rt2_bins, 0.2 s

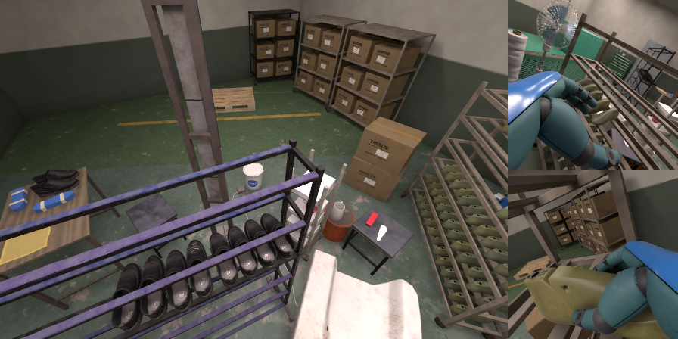R 628 -264 496, 74 -51 -44, -54 -84 6, 47, tips 15 17 124, 20 77 126, 4 80 125. L 528 185 550, 70 -62 -36, -67 -74 -3, 68, tips 15 -5 124, 21 -88 125, 4 -89 125. Base. Camera 2813 446 1352, -19 -70 -68, -96 28 -2

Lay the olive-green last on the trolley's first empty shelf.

0 158 108 127 128 129 126 170 128 128 128 128 128 128 128 128 128 128 128 128 128 128 128 73 128 128 128 128 128 128 128 128 128 128 128 128
